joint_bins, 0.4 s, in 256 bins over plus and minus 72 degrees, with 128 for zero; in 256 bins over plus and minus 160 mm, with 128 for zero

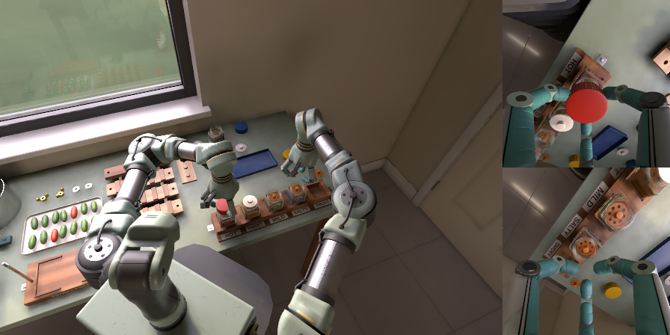R joints 105 6 -103 56 -107 108 131, 608 -40 139, 0 -1 -100, 47 88 -1, 25, tips 0 -21 132, 17 10 132, -18 10 132. L joints 84 32 -67 124 -138 141 154, 391 129 117, -1 0 -100, -46 89 0, 52, tips 0 35 140, 29 -16 137, -29 -17 136. Torso joints 260. Base. Camera -30 -196 929, 57 31 -76, 49 -87 1

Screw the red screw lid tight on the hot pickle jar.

128 128 128 128 128 128 128 45 128 128 128 128 128 128 128 128 128 126 128 126 129 126 126 129 66 128 128 127 128 128 128 127 129 129 128 128 128 128
